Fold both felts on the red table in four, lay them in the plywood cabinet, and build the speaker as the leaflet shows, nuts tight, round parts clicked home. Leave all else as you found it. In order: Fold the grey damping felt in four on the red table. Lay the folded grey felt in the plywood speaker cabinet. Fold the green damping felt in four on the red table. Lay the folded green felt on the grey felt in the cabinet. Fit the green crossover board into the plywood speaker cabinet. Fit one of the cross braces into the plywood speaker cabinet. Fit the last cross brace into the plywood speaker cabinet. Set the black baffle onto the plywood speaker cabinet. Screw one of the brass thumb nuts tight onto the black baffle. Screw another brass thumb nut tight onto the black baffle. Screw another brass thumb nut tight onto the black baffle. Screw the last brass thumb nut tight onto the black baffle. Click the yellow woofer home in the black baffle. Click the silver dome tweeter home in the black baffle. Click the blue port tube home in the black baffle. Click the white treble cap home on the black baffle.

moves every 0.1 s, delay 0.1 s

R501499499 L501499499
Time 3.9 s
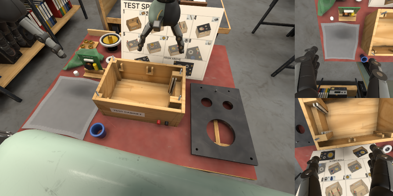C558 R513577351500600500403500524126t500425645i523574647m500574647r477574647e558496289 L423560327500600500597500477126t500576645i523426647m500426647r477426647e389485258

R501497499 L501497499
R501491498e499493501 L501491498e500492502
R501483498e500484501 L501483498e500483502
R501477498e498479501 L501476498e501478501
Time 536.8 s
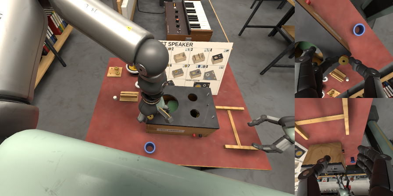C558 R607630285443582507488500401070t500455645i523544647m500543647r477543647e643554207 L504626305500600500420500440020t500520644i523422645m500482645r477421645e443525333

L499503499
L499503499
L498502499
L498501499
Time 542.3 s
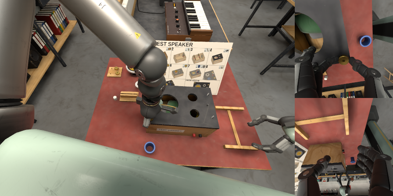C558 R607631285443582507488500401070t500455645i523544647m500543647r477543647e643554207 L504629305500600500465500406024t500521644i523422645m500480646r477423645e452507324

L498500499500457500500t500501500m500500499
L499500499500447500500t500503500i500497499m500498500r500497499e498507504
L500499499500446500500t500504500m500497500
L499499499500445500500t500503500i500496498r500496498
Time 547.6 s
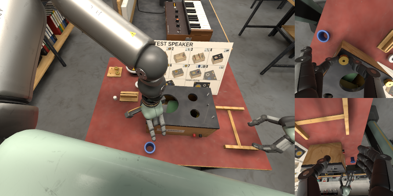C558 R607630285443582507488500401070t500455645i523544647m500543647r477543647e643554207 L504629305500600500470500595020t500520644i523414642m500482646r477419644e445521331

L498498498500551500500i500502501e503494497
L498499498500551500500i500504502r500503501
L498499498500552500500t500474487i500505503
L498499498500552500500e504493496
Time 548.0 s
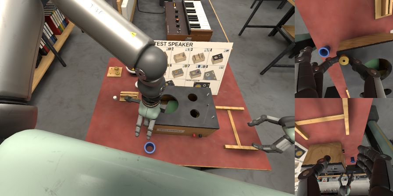C558 R607630285443582507488500401070t500455645i523544647m500543647r477543647e643554207 L503629305500600500546500589020t500520644i523416643m500482646r477422645e446518330

L498499498500551500500
L498498498500551500500
L498498499500552500500e504493496
L498499498500551500500
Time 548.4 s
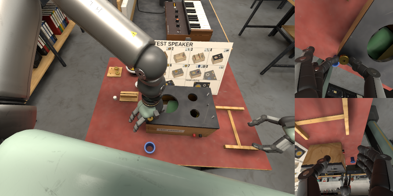C558 R607630285443582507488500401070t500455645i523544647m500543647r477543647e643554207 L504629305500600500595500531020t500520644i523419644m500482646r477422645e447516329

L498499498500551500500
L498498499500551500500e503493496
L498498499500551500500
L498499498500552500500
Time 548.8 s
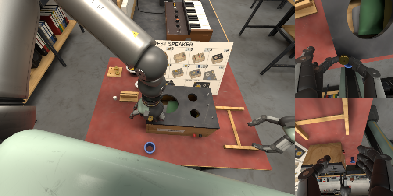C558 R607630285443582507488500401070t500455645i523544647m500543647r477543647e643554207 L504629305500600500590500456020t500520644i523419644m500482646r477422645e449512327

L498499499500552500500e503493497
L497498499499552500500
L497498499500552500500
L498498499500551500500e504492495
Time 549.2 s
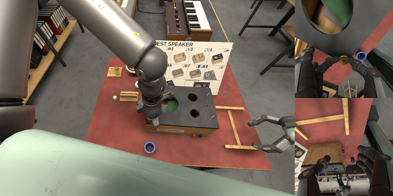C558 R607630285443582507488500401070t500455645i523544647m500543647r477543647e643554207 L504629305500600500533500406020t500520644i523419644m500482646r477422645e450510326

L498498499500550500500
L498498499500541500500
L497498499500529500500
L497498499500516500500
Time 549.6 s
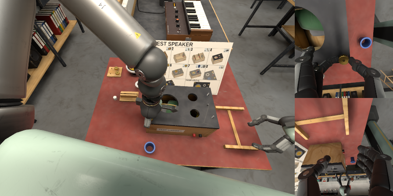C558 R607630285443582507488500401070t500455645i523544647m500543647r477543647e643554207 L504629305500600500468500405020t500519644i523419644m500482646r477422645e451507324

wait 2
Lt500480491m500532484
L498499499t500493497m500512496
Lt500501500m500501500
Lm500500499
Lt500501500m500500499
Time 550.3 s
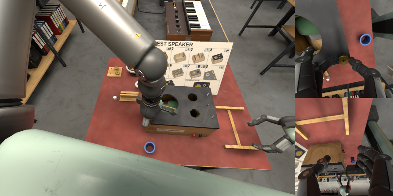C558 R607630285443582507488500401070t500455645i523544647m500543647r477543647e643554207 L504629305500600500459500409023t500520644i523419644m500480647r477422645e452507324

Lt500501500
Lt500503500m500499500
Lt500504500m500498500
Lt500503500m500498500
Lt500501500
Lt500501500i500489494m500498500r500488494
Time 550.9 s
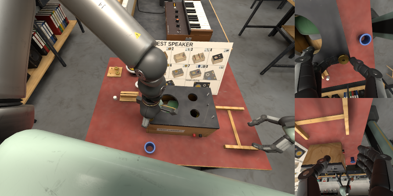C558 R607630285443582507488500401070t500455645i523544647m500543647r477543647e643554207 L503629305500600500460500408030t500525644i523419644m500477646r477422645e452507324

Lt500501501i500484490r500483491
L499499500500497500500t500502501i500486490r500482489
L499499499500477500500i500491493r500488492e500501501
L499500499500456500500i500493494r500492493
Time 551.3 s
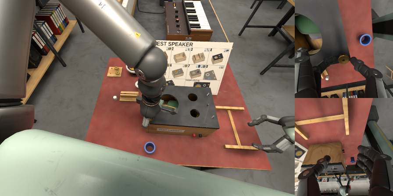C558 R607630285443582507488500401070t500455645i523544647m500543647r477543647e643554207 L503629305500600500466500406033t500526645i523406636m500475646r477405636e452507324

L499500499500447500500r500495495
L499499499500446500500i500493494r500496496e497506504
L499499499501445500500i500493494r500496496
L499499499501444500500i500496496
